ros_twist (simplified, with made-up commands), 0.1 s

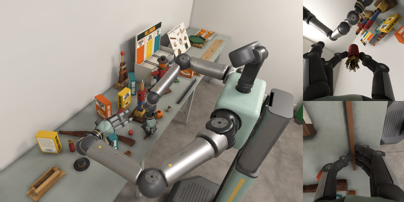R 505 31 17, 0 0 -100, -100 0 0, 4, tips 0 -12 144, 23 10 146, 0 10 146, -23 10 146. L 559 292 350, 2 -100 -8, 86 6 -51, 24, tips 0 21 144, 23 -78 145, 0 -20 146, -23 -85 143. Base. Camera 76 906 1095, 34 -70 -63, -87 -48 6

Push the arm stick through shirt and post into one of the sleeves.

right_twist: {linear: {x: 0.001, y: 0.001, z: 0.058}, angular: {x: 0.00, y: 0.00, z: 0.00}}
right_gripper: {position: 0.000}
right_thumb: {thumb_x: 0.000, thumb_y: 0.000, thumb_z: 0.000}
right_index: {index_x: 0.000, index_y: 0.000, index_z: 0.000}
right_middle: {middle_x: 0.000, middle_y: 0.000, middle_z: 0.000}
right_ring: {ring_x: 0.000, ring_y: 0.000, ring_z: 0.000}
left_twist: {linear: {x: 0.000, y: 0.000, z: 0.000}, angular: {x: 0.00, y: 0.00, z: 0.00}}
left_gripper: {position: 0.009}
left_thumb: {thumb_x: 0.000, thumb_y: 0.000, thumb_z: 0.000}
left_index: {index_x: 0.000, index_y: 0.000, index_z: 0.000}
left_middle: {middle_x: 0.000, middle_y: 0.000, middle_z: 0.000}
left_ring: {ring_x: 0.000, ring_y: 0.000, ring_z: 0.000}
cmd_vel: {linear: {x: 0.000, y: 0.000}, angular: {z: 0.00}}
